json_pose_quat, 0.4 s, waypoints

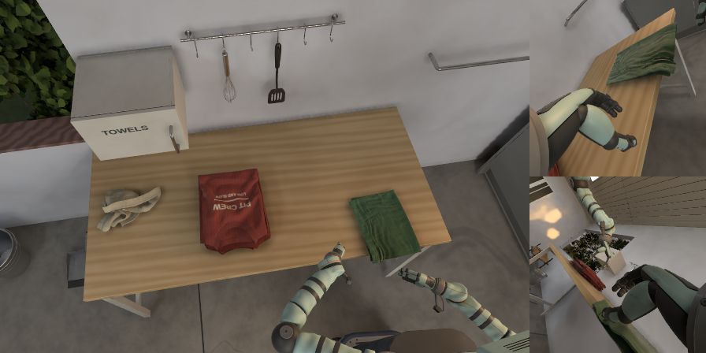R 385 3 837, 40 70 -59, 29 51 81, 31, tips 12 18 105, 18 61 106, 3 61 105. L 460 276 900, 2 -1 -100, -87 49 -2, 46, tips 13 -10 105, 18 -69 106, 4 -69 106. Base. Camera 87 584 2335, 46 -3 -89, -6 -100 0
{"right": {"position": [0.385, 0.003, 0.837], "rotation": [0.116, 0.228, 0.861, 0.440], "gripper": 0.031, "thumb": [0.012, 0.018, 0.105], "index": [0.018, 0.061, 0.106], "middle": [0.003, 0.061, 0.105]}, "left": {"position": [0.460, 0.276, 0.900], "rotation": [0.007, -0.504, 0.864, -0.009], "gripper": 0.046, "thumb": [0.013, -0.010, 0.105], "index": [0.018, -0.069, 0.106], "middle": [0.004, -0.069, 0.106]}, "base": [0.000, 0.000, 0.000]}

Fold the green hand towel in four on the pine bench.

{"right": {"position": [0.385, 0.004, 0.837], "rotation": [0.116, 0.228, 0.861, 0.439], "thumb": [0.012, 0.017, 0.105], "index": [0.018, 0.061, 0.105]}, "left": {"position": [0.461, 0.277, 0.900], "rotation": [0.006, -0.504, 0.864, -0.009], "middle": [0.004, -0.069, 0.105]}, "base": [0.001, -0.039, 0.083]}
